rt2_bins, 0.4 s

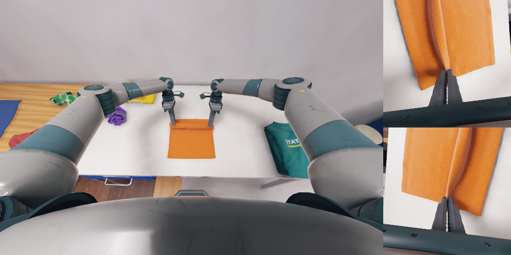R 599 -123 860, -39 10 -92, 92 2 -39, 4. L 610 120 862, -38 -9 -92, -92 5 38, 4. Base. Head 0 57. Camera 128 0 1566, 54 0 -84, 0 -100 0

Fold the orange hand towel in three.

0 127 128 128 128 128 128 255 128 128 128 127 129 127 255 128 128 128 128 128
